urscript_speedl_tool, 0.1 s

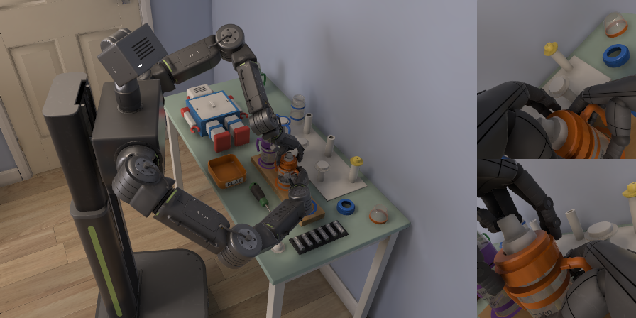R 172 1074 1114, -54 42 73, 81 0 59, 51, tips 12 8 105, 18 71 105, 3 71 105, -10 70 102, -23 67 92. L 172 1014 1115, -1 100 -1, -93 -2 -35, 61, tips 12 -3 104, 20 -77 105, 5 -76 105, -8 -34 55, -18 -33 50. Base. Camera 1147, 0 67 74, 100 0 0

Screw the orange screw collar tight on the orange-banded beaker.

speedl(in_tool([-0.001, -0.003, -0.004, 0.00, 0.00, 0.00]), a=5) # right
rq_move(141) # right
set_thumb([0.000, 0.000, 0.000]) # right
set_index([0.000, 0.000, 0.000]) # right
set_middle([0.000, 0.000, 0.000]) # right
set_ring([0.000, 0.000, 0.000]) # right
set_little([0.000, 0.000, 0.000]) # right
speedl(in_tool([0.000, 0.000, 0.000, 0.01, 0.03, -0.20]), a=5) # left
rq_move(91) # left
set_thumb([0.000, -0.010, 0.000]) # left
set_index([0.000, 0.000, 0.000]) # left
set_middle([0.000, 0.015, 0.000]) # left
set_ring([0.000, 0.000, 0.000]) # left
set_little([0.000, 0.000, 0.000]) # left
set_base([0.000, 0.000, 0.00])
